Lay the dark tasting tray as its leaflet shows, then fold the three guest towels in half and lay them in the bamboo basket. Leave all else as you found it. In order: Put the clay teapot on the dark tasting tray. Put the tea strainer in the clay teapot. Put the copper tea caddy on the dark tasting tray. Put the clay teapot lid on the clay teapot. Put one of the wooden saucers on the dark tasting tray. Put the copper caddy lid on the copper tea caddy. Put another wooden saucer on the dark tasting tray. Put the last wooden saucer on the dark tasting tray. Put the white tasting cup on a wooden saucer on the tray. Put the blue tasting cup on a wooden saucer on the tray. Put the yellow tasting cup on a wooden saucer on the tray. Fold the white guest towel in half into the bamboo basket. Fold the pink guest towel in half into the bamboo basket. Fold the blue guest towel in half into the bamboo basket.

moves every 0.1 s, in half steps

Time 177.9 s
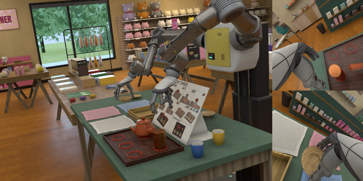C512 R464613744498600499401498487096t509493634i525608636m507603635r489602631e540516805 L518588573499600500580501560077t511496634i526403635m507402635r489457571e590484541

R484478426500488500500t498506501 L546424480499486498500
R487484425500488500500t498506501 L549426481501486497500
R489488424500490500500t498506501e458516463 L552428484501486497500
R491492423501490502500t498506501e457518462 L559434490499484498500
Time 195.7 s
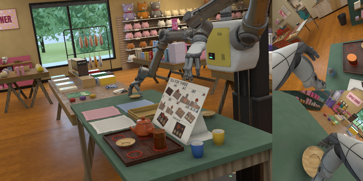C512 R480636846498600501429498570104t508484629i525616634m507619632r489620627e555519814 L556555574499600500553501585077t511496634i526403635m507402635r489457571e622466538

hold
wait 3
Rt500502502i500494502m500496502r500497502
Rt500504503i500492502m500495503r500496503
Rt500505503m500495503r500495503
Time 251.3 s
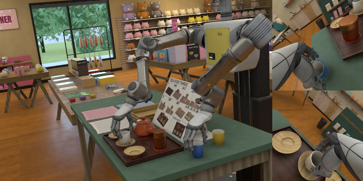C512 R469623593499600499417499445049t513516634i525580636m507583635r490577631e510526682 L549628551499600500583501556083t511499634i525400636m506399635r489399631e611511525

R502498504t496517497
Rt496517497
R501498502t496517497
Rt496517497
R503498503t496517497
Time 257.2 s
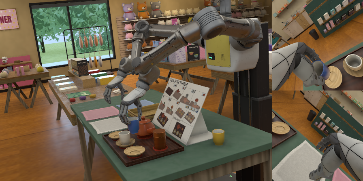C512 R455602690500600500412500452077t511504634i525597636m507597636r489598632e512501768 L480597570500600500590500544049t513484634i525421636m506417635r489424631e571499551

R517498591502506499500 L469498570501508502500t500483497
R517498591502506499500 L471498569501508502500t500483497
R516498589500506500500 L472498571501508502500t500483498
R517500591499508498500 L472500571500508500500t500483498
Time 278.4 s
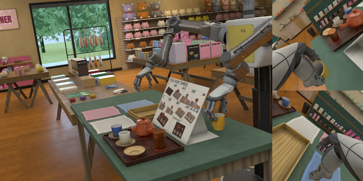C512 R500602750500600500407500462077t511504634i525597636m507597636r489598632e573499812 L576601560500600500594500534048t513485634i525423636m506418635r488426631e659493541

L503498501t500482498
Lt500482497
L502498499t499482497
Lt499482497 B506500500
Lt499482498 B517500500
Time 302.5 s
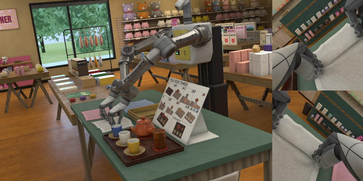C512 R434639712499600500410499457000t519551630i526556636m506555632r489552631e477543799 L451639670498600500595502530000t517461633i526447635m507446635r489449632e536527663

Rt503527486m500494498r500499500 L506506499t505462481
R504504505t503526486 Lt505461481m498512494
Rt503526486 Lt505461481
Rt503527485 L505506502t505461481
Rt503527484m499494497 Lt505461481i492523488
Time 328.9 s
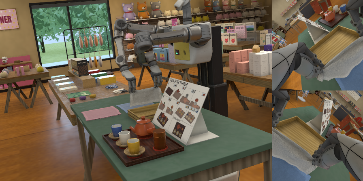C512 R480604750500600500543499410000t516538635i525554636m509555635r489552632e469492833 L523603767501600500469500595000t517458634i527446636m507450635r489449631e508518719

Rt506546476e492530517 Lt505463480
R502500499500498500500t506546476e492530521 Lt505463480
Rt506546476e492532521 Lt505463480
R502498499t506546476e492536521 Lt505463480
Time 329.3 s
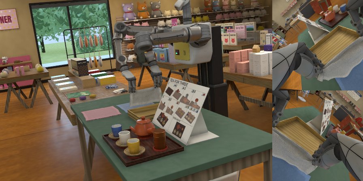C512 R480604750500600499544499410000t516538635i525554636m509555635r489552632e467498837 L523603767501600500469500595000t517458634i527446636m507450635r489449631e508518719

Rt506546476e492538523 Lt505463480
Rt506546476e493542525 Lt505463480
Rt506546476e493550529 Lt505463480
Rt506546476e494554531 Lt505463480
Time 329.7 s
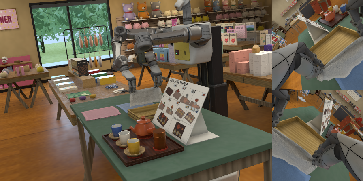C512 R480604750500600499544499410000t516538635i525554636m509555635r489552632e466505842 L523603767501600500469500595000t517458634i527446636m507450635r489449631e508518719

Rt506546476e496558526 Lt505463480
Rt506546476e497566529 Lt505463480
Rt507546476e499574529 Lt505463480
R504500494t507546476e501562517 L505500496t505463480e499500498
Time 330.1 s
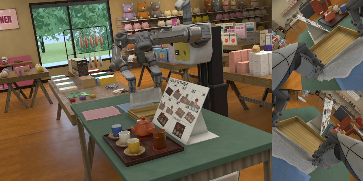C512 R480604750500600499544499410000t516538635i525554636m509555635r489552632e466518849 L523603767501600500469500595000t517458634i527446636m507450635r489449631e508519719

R506504489t507546476e499536494 L508506488t505463480
R511512480503500501500t506546476e498514475 L511512480503500501500t505463480
R513514470503500503500t507546476e498506464 L513514470t505463480
R516518465t507546476 L516518467503500503500t505463480
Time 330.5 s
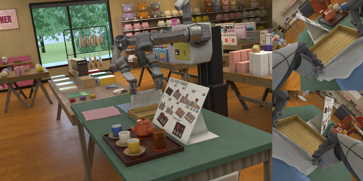C512 R481607746500600501544501410000t516538635i525554636m509555635r489552632e465522845 L524606763500600501469499595000t517458634i527446636m507450635r489449631e509519716

R516518465503500503500t507546476 L516518467503500503500t505463480
R515518470t507546476 L515518470504500500500t505463480
R515516470503500503500t507546476 L515518470504500500500t505463480
R516516467503500503500t507546476 L516516467503500501500t505463480
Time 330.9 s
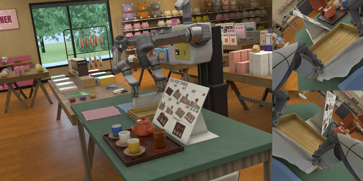C512 R484611739499600504543504410000t516538636i525554636m509555635r489552632e465523836 L527611756499600505469495595000t517458634i527446636m507450635r489449631e510521708

R516514465503500503500t507546476 L516514467503500503500t505463480
R516514465505500502500t507546476 L517514464505500502500t505463480
R516512467506500504500t507546476 L517512464507500501500t505463480
R518510466506500504500t507546476 L517512464508500503500t505463480
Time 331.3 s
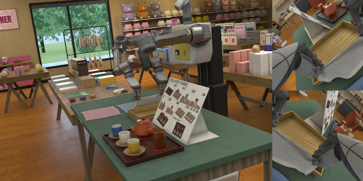C512 R487615732497600508543508410000t516538636i525554636m509555635r489552632e466523825 L530614748497600509469490595000t517458634i527446636m507450635r489449631e513522700

R517510464506500504500t507546476 L517512464506500504500t505463480
R516512467508500503500t507546476 L518512466505500502500t505463480
R514510468506500504500t507546476 L516512467505502502500t505463480
R516512465506500504500t507546476 L516512467508502503500t505463480
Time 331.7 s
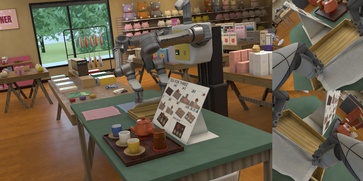C512 R490618724495599513543514411000t516538636i525554636m509555635r489552632e468522814 L533617741495599514471485594000t517458634i527446636m507450635r489449631e516522691

R516512467506500504500t507546476 L516512465t505463480
R516514467506500504500t507546476 L516514467505500502500t505463480
R514514468506500504500t507546476 L517514469508500503500t505463480
R514516468506500504500t507546476 L517516469508500503500t505463480
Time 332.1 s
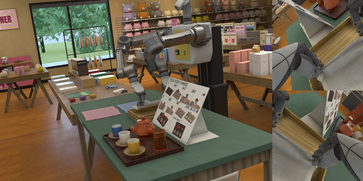C512 R493621717493598518542519411000t516538636i525554636m509555635r489552632e472523803 L536620734493598520471479593000t517458634i527446636m507450635r489449631e521523682

R515516470506498504500t507546476 L516516467505500502500t505463480
R515518470506498504500t507546476 L515518470505500502500t505463480
R515518470506500504500t507546476 L515518470505500502500t505463480
R516520471506500504500t507546476 L514520472505500502500t505463480
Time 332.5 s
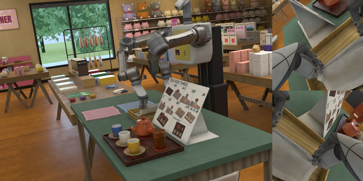C512 R495625710491597523542525413000t516538636i525554636m509555635r489552632e477526793 L538625727491597524471475592000t517458634i527445636m507450635r489449631e527524673

R513522475505500502500t507546476e523538466 L513524475505500502500t505463480
R511526476503500503500t507546476e522540475 L514526477505498502500t505463480
R510528478503500503500t507546476 L512526477505500502500t505463480
R509524481504500505500t507546476 L509524481503500503500t505463480
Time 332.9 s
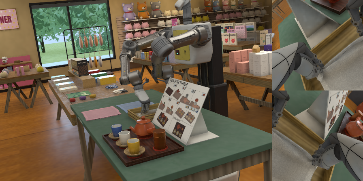C512 R498631705490596527541529414000t516538636i525554636m509555635r489552632e482533786 L541631722490595528472470591000t517458633i527445636m507450635r489449631e532527666

R508518488t507546476 L509518485503500501500t505463480
R506508493t507546476 L506510493t505463480
Rt507546476 Lt505463480
Rt507546476 Lt505463480
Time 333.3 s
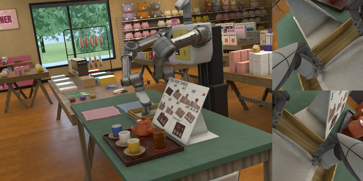C512 R498633703489595528541530414000t516538636i525554636m509555635r489552632e484535783 L541633720490595529472469591000t517457633i527445636m507450635r489449631e535528664

Rt507546476 Lt505463480
R501498502t507546476 Lt505463480
Rt507546476 Lt505463480
R502502499t507546476 L504500498t505463480
R503504497t507546476 L505504496t505463480
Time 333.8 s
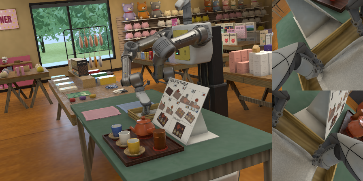C512 R498634703489595528541530414000t516538636i525554636m509555635r489552632e484535783 L541633720490595529472469591000t517457633i527445636m507450635r489449631e535528664

R504504494t507546476 L505506496t505463480
R506506493t507546476 L506506493501500502500t505463480
R504506494t507546476 L506506493t505463480
R505506496t507546476 L507506495t505463480
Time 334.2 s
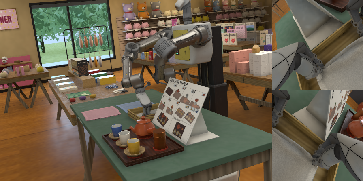C512 R499635701489595528541530414000t516538636i525554636m509555635r489552632e486537782 L542635718489595529472469591000t517457633i527445636m507450635r489449631e536529662

R505504496t507546476 L504504498t505463480
Rt507546476 L502502499t505463480
Rt507546476 Lt505463480
Rt507546476 Lt505463480
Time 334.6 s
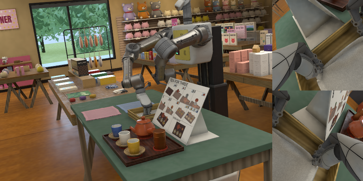C512 R499636700489595528541530414000t516538636i525554636m509555635r489552632e487538781 L543635717489595529472469591000t517457633i527445636m507450635r489449631e537529662

Rt507546476 Lt505463480
Rt507546476 Lt505463480
R501498502t507546476 Lt505463480
Rt507546476 Lt505463480
Rt507546476 Lt505463480
Rt507546476 Lt505463480
Rt506544478i494478489m497489494r500501500 Lt504465482i492523488m498509494r500499500
Rt503529488i497492496m497497497r500506500 Lt502479491i495510496m499500498r500493500
Rt500506496i499507499m498508499r500510500 Lt499500499i498495499m499487501r500486500
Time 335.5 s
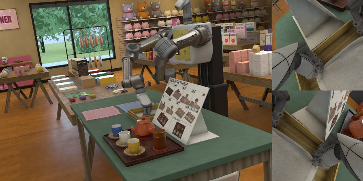C512 R499636700489595528541530414001t516538636i525554636m509555635r489553631e487538781 L543635717489595529472469591000t517457633i527443636m508449635r489447631e537529662

Rt499495499i500514500m499511501r500513500 Lt498511501i499487500m499483501r500481502
Rt499493499i500514499m500511500r500508499 Lt498514502i499485500m500483502r500488500
Rt499492500i500511499m499511501r500508500 Lt498514501i499490498m499486500
Rt499496500i500504500m499509500r500505500 Lt499505501i499498499m499490500
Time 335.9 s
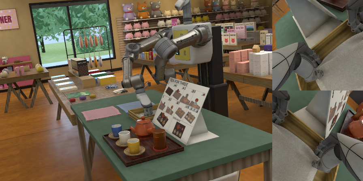C512 R499636700489596527541530414020t516533634i525570635m507567635r489565631e487538781 L543635717489595529472469591022t516468634i525428636m507431636r488431632e537529662

Rt500499500i500499500m498507500 Lt500501500i500503499m499494499
Rt500501500m499504500 Lt500497500i500499500m500495500
Ri500498500m499502501 Lt501489497i500503499m500503499r500503500
Rm500500501 Lt502481495i499507498m500507499
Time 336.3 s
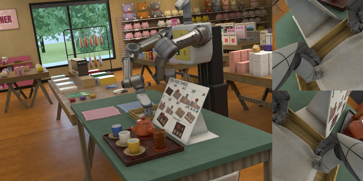C512 R499636700489595528541530414023t515532634i525569635m506573635r489569631e487538781 L543636717489595529472469591022t516466634i525430635m506426635r488431631e537529662

Lt503474490i499513496m500510498
Rm501496500 Lt502478491i499512496m500508498
Rt500505499i500498499m501498499r500498500 L502498504498500501500t500487495i499508498r500501500
Rt501513496i499493498m501496498r500496500 Lt500493498i499505499m500502500
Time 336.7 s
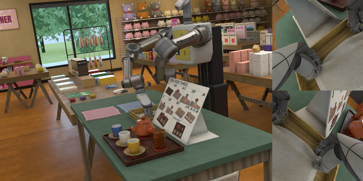C512 R499636700489595528541530414021t516533634i525568635m506571635r489569631e487538781 L543635717489595529472469591003t518453631i525435634m506434633r488434631e537529662

R502498504t502520494i499489497m500495498 Lt499498500i499503500m500501501r500502500
Rt501515495i499492498m500496499 Lt499501501i500502500m500500501r500503500
Rt500509498r500499500 Lt499502501i500501500
Rt500505499i500496499m500499500r500499500 Lt499503501r500502500
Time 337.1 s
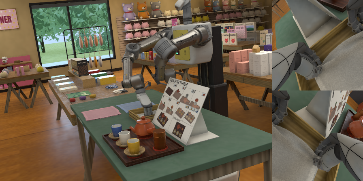C512 R499636700489595528541530414008t517542632i524564634m507568634r489565631e487538781 L543635717489595529472469591006t518456632i524434635m506434635r489437631e537530662

Rt499502500i500498500r500498500 Lt499503501
Rt499500500i500498500 Lt499503501i500499500
Rt499499500i500499500m500500501r500498500 L500500500t499503501
Rt499498501 Lm500500501
Lt499502501
Rt499498501i500500501
Rr500499500 Lr500501500
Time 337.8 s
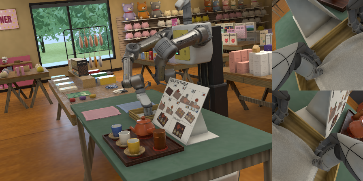C512 R499636700489595528541530414012t516538634i525565635m507568635r489562631e487538781 L543636717489595529472469591011t517461634i524433635m506434636r489437631e537529662

hold
Ri500499500m500499500r500498500
hold
R501490502 L501490502
R503480501497500499500 L501480502497500499500
